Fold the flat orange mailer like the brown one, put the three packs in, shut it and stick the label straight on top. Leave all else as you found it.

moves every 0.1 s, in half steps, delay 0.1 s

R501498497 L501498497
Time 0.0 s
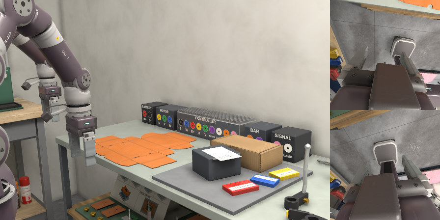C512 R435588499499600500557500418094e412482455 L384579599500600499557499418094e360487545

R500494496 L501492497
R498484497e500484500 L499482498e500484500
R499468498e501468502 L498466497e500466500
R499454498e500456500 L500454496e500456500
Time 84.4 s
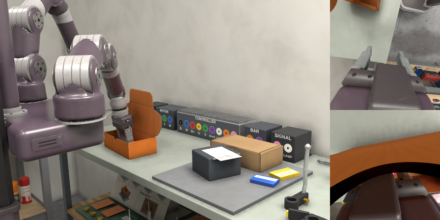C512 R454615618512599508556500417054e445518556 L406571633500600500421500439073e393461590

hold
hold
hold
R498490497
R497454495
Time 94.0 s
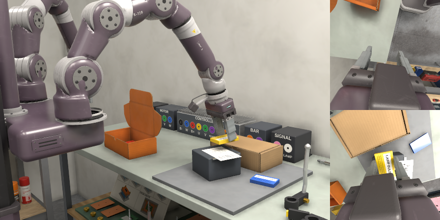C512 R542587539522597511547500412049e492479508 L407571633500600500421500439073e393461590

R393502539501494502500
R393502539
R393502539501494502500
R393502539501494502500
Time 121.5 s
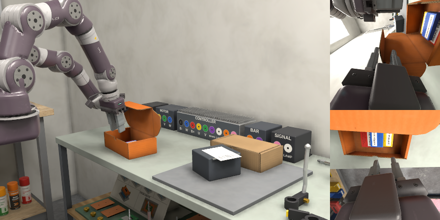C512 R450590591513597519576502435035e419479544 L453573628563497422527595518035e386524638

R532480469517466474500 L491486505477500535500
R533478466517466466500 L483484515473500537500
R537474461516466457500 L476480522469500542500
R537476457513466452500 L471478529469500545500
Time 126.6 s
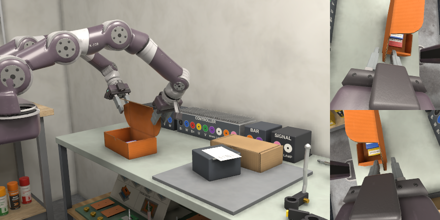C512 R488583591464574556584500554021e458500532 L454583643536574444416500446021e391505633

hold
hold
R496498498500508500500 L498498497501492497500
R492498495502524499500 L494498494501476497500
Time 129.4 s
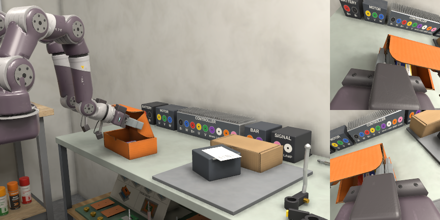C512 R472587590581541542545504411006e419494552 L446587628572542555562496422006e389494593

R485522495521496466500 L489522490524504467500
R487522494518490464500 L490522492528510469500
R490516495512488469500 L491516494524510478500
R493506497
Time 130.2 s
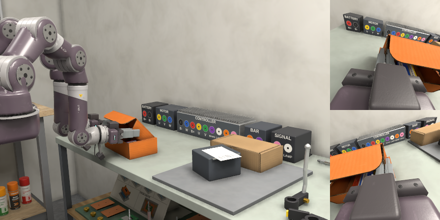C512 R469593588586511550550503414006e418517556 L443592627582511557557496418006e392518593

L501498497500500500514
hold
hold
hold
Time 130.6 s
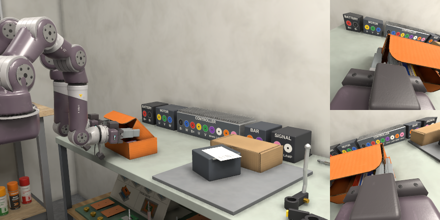C512 R469593588586512550550503414006e418517556 L443592627582511557557496418021e392518593

L487496489
L460492468
L438486472500504504500
L437480508502512515500
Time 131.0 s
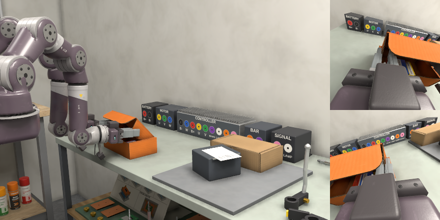C512 R469593588585511551551503414006e418517556 L436591623582512556557497418020e391516591

L453474538502524527500
L481466546501534537500
L505458544502540541500
L519456535502544541500
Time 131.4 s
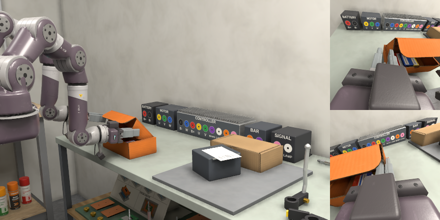C512 R469592589585511551551503414006e418517556 L431586630587529540540508409020e382503605

L527460526501546539500
L538464517499550538500
L546468510498552536500
L549472508497552534500
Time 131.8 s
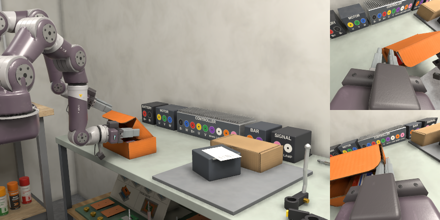C512 R469592589585511551551503414006e418517556 L438578634584553510503514401020e373484612

L553478498498552532500
L560484483497554525500
L564492466496556521500
L563498457496552521500
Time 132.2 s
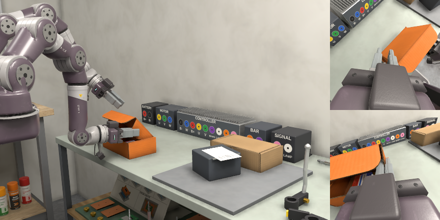C512 R469592589585511551551503414006e418517556 L451574632569569478462509408020e379478617

L557504451500544519500
L554512442503532517500
L551518434507524515500
L549520430508520514500
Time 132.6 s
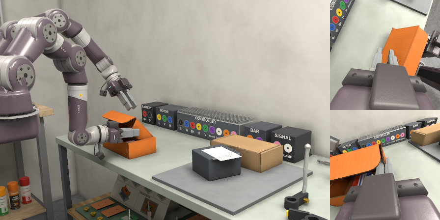C512 R469592589585511551551503414006e417517556 L465577619547579460434502425020e394486614

L536518440506516510500
L508518463503508505500
L486518481
L478518487
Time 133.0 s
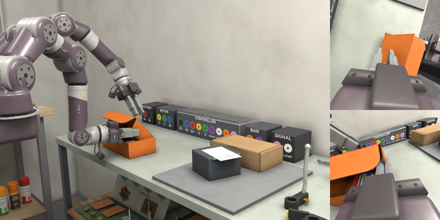C512 R469592588585511551551503414006e417517556 L469581611540582460429500430020e399488610

L482514490
hold
hold
hold
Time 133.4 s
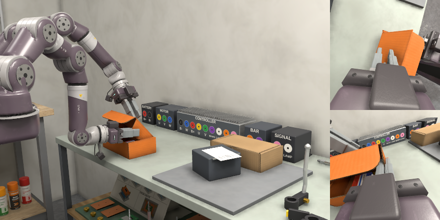C512 R469592588585511551551503414006e418517556 L466583609541582460429501430020e398488610

R500500500500500500514
hold
hold
hold
R483496487
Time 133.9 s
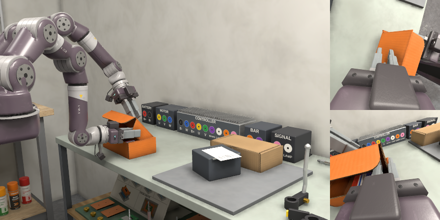C512 R469593589585511551551503414020e418518556 L466583609541582459429500430020e398488610

R450492467
R424488452
R415488449
R420490464497494502500 L495500496
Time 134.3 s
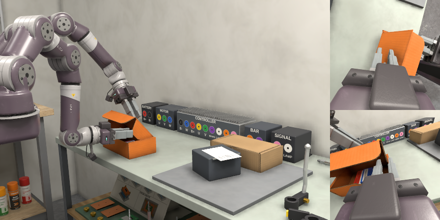C512 R458591582585511551551503414020e407516557 L466583609541582459429500430020e398488610

R434490495489482509500 L492504495
R445490522483472515500 L490506492
R450490533482468516500 L490508492
R453490538481468514500 L490508492
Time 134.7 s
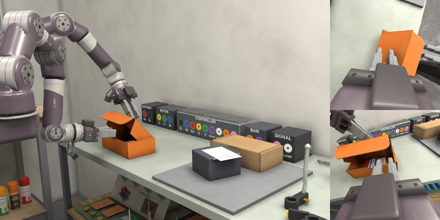C512 R445589581578520559560501420020e401510557 L465584609541582459429500430020e398488610

R458490542479468515500 L489508490
R465492550480466517500 L490508492
R472496554480466517500
R482496544482472513500 L496502498
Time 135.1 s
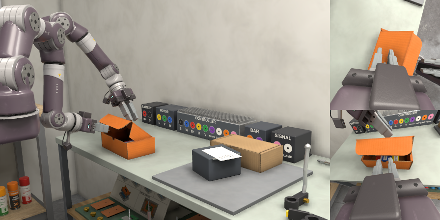C512 R437588591559538571577499436020e403497554 L463585607541582459429500430020e398488609

R491496524
hold
hold
hold
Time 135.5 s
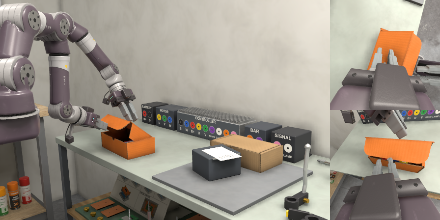C512 R435588597548547574584499446020e406492553 L463586607541582459429500430020e398488609

R504500491500496500480 L494504494500496500500
R508502486500492500500 L491506494500492500500
R516508495 L494506494
R520514509 L497502495
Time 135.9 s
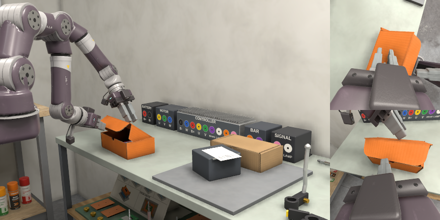C512 R436589595545547576586499449000e410493552 L462586607542582461432500427020e397487609

R520520514
R520522514
R521520515
R523518514
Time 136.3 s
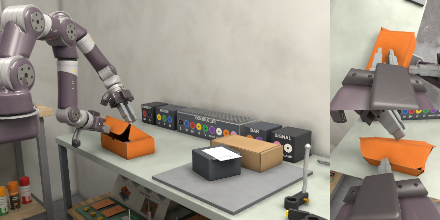C512 R440593598545547576586500449000e413497553 L462587607542582461432500427020e397487609

R524514516
R523510514500500500500 L498502497
R514506508 L495504496
R502502499500500500500 L491506494
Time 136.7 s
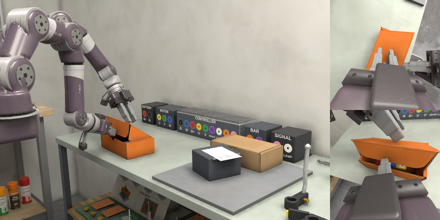C512 R445596602544547576586500450000e417500554 L462587607542582461432500427020e397487609

hold
R498498497 L495504496
hold
hold
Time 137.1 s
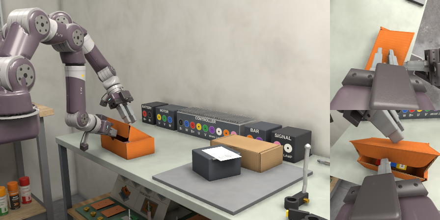C512 R445597601544547576587500450000e417501554 L461587606543582461432501427019e397487609

L495504496
R498498497 L491508494
R494496494 L489512490
R493496492 L487516489
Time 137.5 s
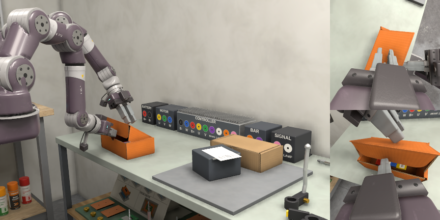C512 R445597601544547576587500450000e417501554 L461588606543582461432501427019e397487609

R491496494 L487518489
R489494493 L486520488
R487492489 L487522489
R485484472 L488522491
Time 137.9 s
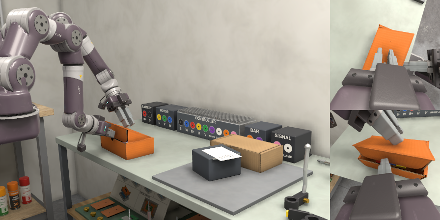C512 R443597600544548576586500450000e416501554 L459590605543582461432501427019e397488608

R488476453 L490522492
R502472433 L493518492
R519466423e546472460 L494516494e502508499
R540464420 L494516494
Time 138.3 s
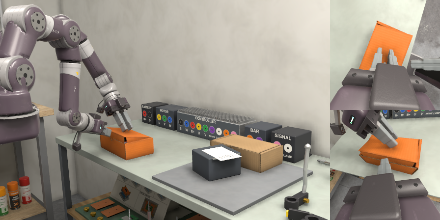C512 R441593591544547576586500450000e417497550 L457594604542582461432500427020e398490609

R554466423 L495514496
R564470428 L497512495
R570472434 L498510497
R568474442 L498508497
